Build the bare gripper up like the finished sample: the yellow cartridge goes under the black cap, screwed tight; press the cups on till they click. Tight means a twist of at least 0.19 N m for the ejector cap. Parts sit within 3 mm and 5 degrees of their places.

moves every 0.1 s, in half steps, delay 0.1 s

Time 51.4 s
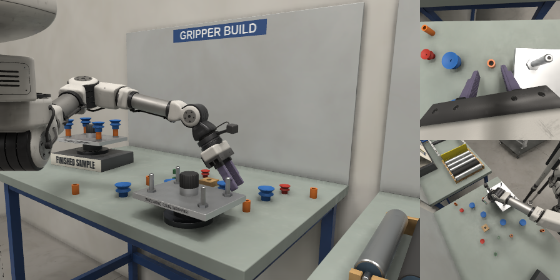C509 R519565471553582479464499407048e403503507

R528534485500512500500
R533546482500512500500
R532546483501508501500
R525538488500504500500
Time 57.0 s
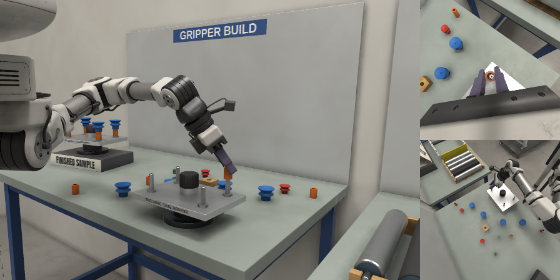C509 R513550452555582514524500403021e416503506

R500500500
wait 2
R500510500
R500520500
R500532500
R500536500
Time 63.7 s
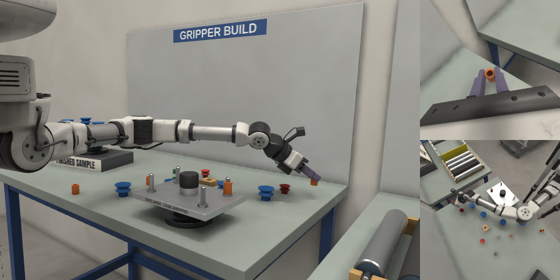C509 R583566499580558513515500401021e446530498

B496499500
B487497500
B473494500
B459492500
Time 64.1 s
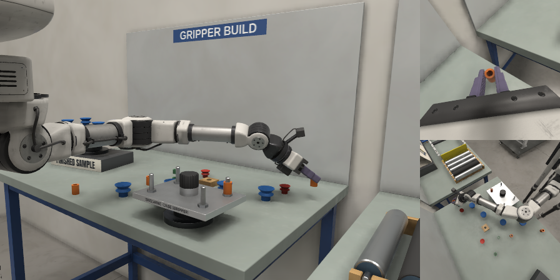C509 R581566495580558512515500401021e444530494

B447489500
B440488500
B436487500
B437487500
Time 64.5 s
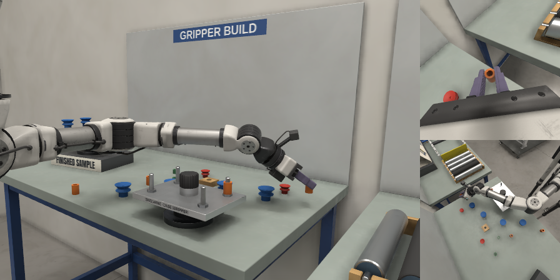C509 R570566474580558513515500401021e433530473

B441488500
B449489500
R501502501 B460492500
B473494501
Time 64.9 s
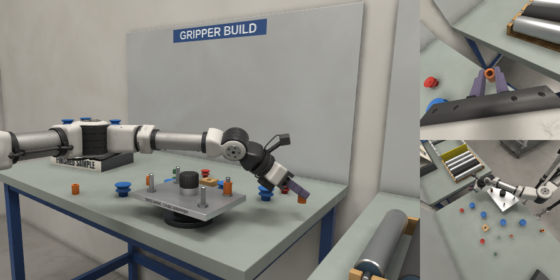C509 R560565454580558513515501401021e423530454

B488497500
hold
hold
hold
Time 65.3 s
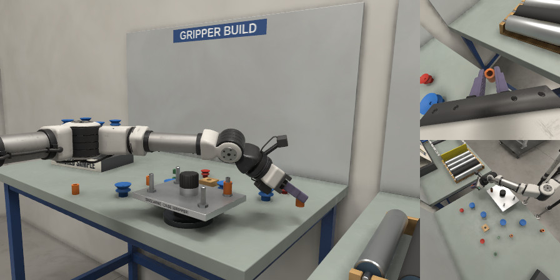C509 R559566451580558513515500401021e422530451

hold
hold
hold
hold
hold
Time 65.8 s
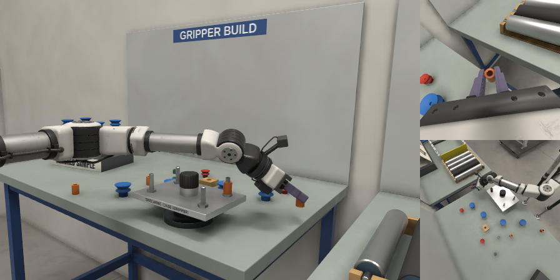C509 R559566451580558513515500401021e422530451

R496482502
R487464505500498500500
R465450511500494500500
R441450520500492500500
R419456529500490500500
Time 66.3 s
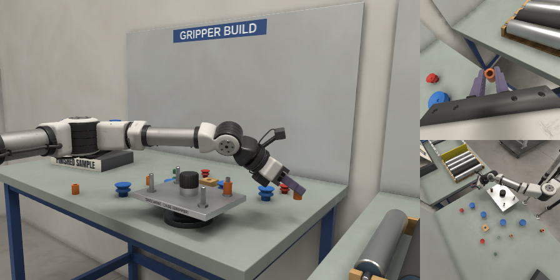C509 R554559453580558515518500402021e416525454

R407464534500488500500
R400472536500486500500
R397474536499484501500
R397478536499484501500e405480521
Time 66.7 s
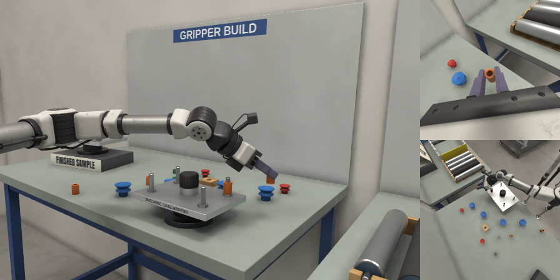C509 R535551459579558522527501404021e398522461

R397480536499484501500e407480516
R397480536500484500500e406486511
R397482536500484500500e405486506
R396482537500486500500
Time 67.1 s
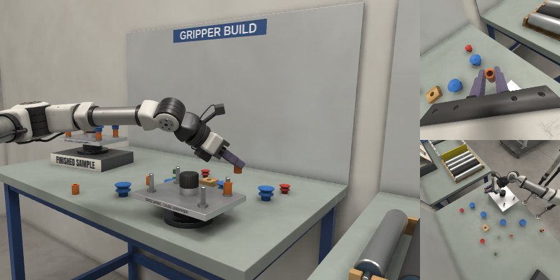C509 R515547467576558531537500407021e379519463

R396484537499486501500
R400484536499488501500
R407488531499490501500
R426492525500492500500
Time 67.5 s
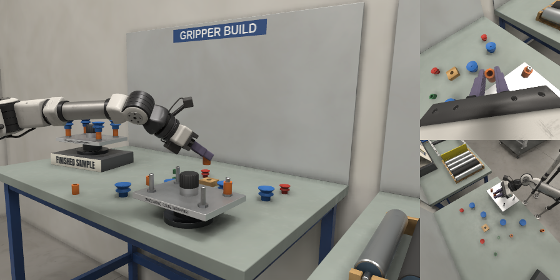C509 R494544474572558537545500411021e360517462

R448494518500494500500
R475498510
hold
R500500500
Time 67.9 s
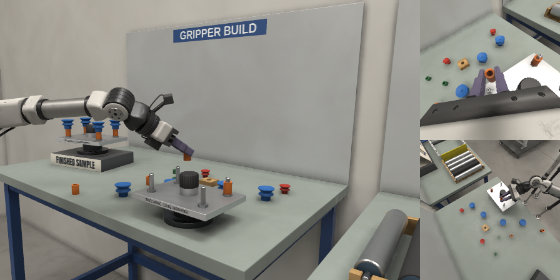C509 R485543477571558539548500413021e354518460

hold
hold
R482504502
R465510503e463504490
R463514504e461504489
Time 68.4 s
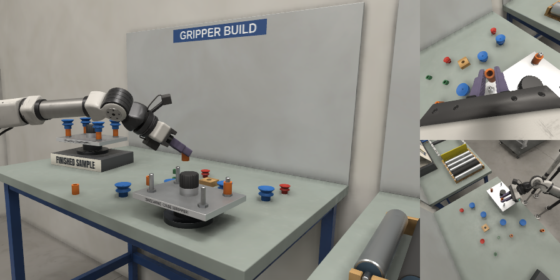C509 R482543477571558540549500413021e350518460

R477518501
R492518500
R497516500
R499516501
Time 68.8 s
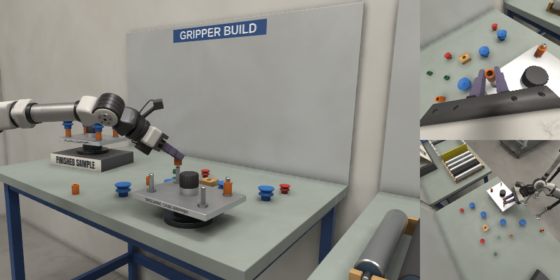C509 R479547478571558539548500413021e347520459

R500518500
R500512500
hold
hold
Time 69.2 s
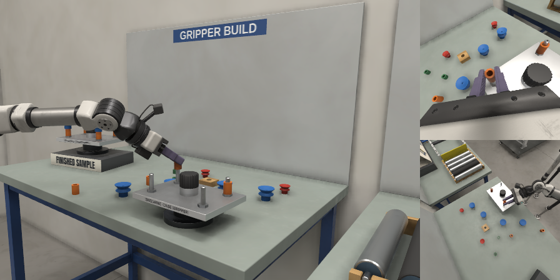C509 R479549477571558539548500412021e347521459

R500510500
R500522500
R501532499
R500536500
R500532500
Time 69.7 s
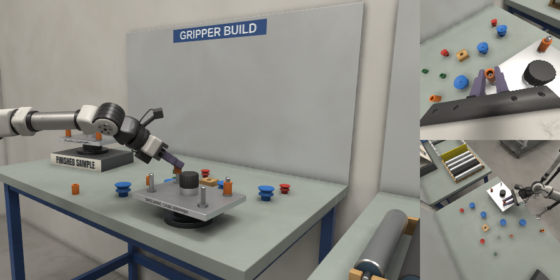C509 R479554477571558540549500413021e347525459

R499526499500500500516
hold
R500504500
hold
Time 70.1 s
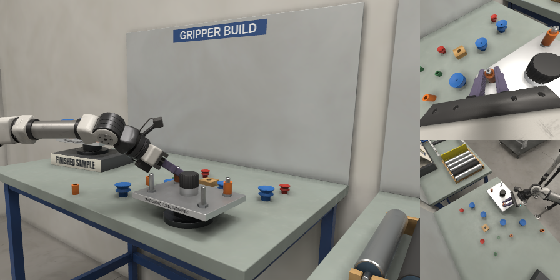C509 R479558477571558540549500413022e347528459

hold
hold
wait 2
R496480496
R490458493e493468496
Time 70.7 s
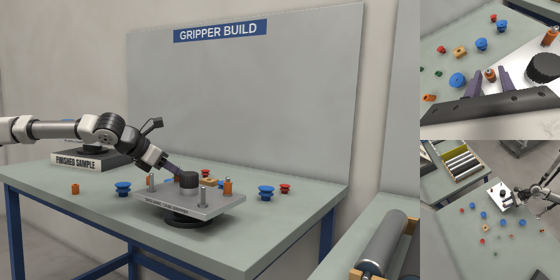C509 R479558477571558540549500413037e347527459

R484446496500498500500e484460494
R479452505e481466491
R471474525500494500500e480482490
R464494546499490501511e470494489
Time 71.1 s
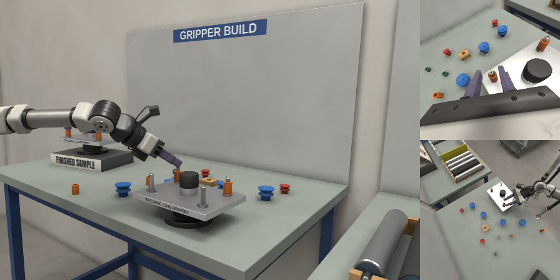C509 R475548477571558540549500413037e343520457

R453520566499486501500e465512487
R446536580499482501500e461522486
R440544589499480501500e464526486
R439544591499478501500e468526487
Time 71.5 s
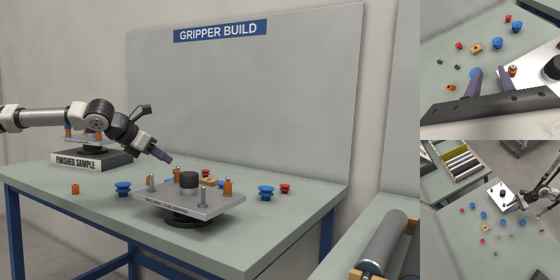C509 R465553491565559547559500419037e337524455

R437542589499478501500e475526488
R437538589499478501500e480518490
R437536586499480501500
R441526582499482501500
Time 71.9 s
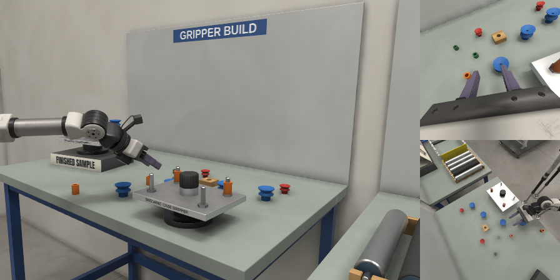C509 R453561510557560556570500428048e332528453

R453520563500488500500
R468516544500492500500
R483508522
hold
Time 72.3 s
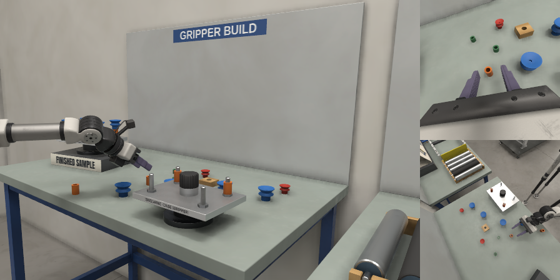C509 R444565521553561560575500434048e330530452

hold
R501500499
hold
hold
R507514507
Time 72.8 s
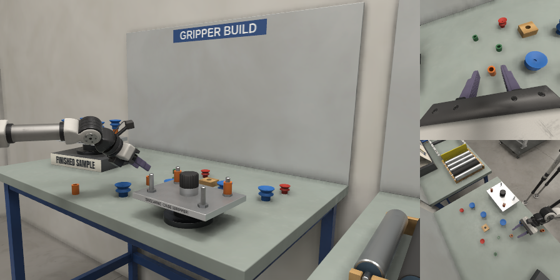C509 R444565522552561560575500434048e330530452

R513528515
R519542520
R519546523e525520512
R518542519
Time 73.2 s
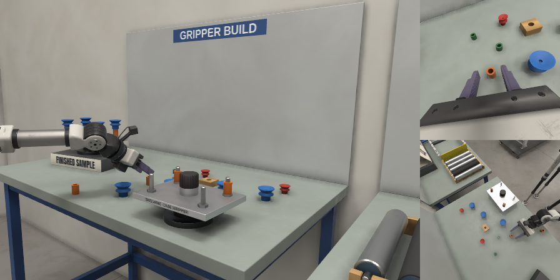C509 R448572525552561560575500434048e334534454

R512530516
R506516508
R502504504
hold
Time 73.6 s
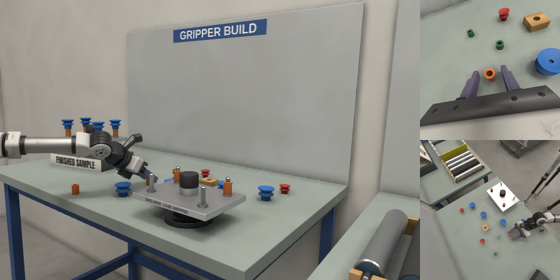C509 R449576527552561560575500434048e337536455

R500500500500500500460
R500500500500500500460
R500500500500500500460
hold
R500500500500500500460
hold
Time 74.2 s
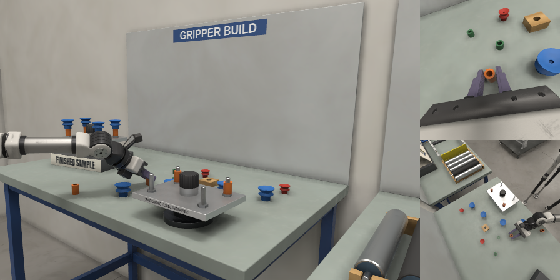C509 R449576527553561560575500434021e337536455

hold
hold
R500494500
R500482500
R500466500
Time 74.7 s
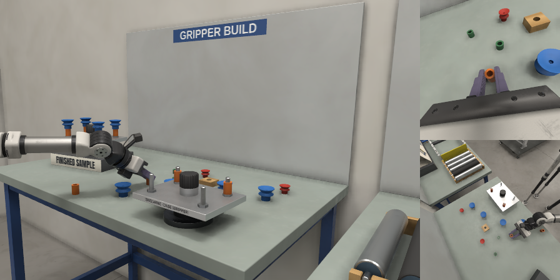C509 R449575527553561560575500434021e337535455

R500456500
R500456500
R500466500
R500480500
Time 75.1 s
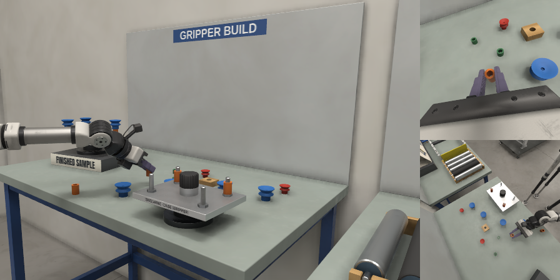C509 R449567527552561560575500434021e337531455

R500492500
hold
hold
R501480496
R506460487500502500500
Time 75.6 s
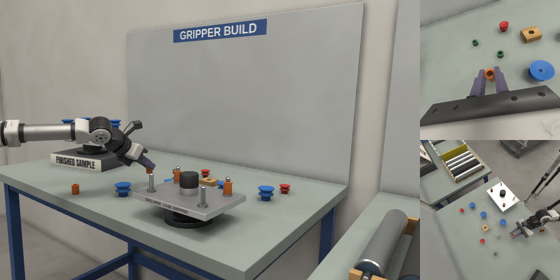C509 R449566527552561560575500434021e336530455

R518444465500506500500e499460499
R531444442500510500500
R540446423500512500500
R546452412500514500500
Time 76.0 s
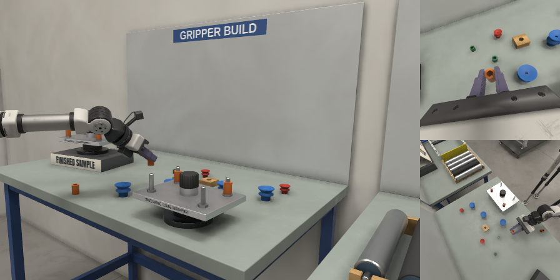C509 R454555519555561557572500431021e337522455

R549460404500514500500
R549466402500516500500
R549468402500518500500
R549472401500518500500e522474506
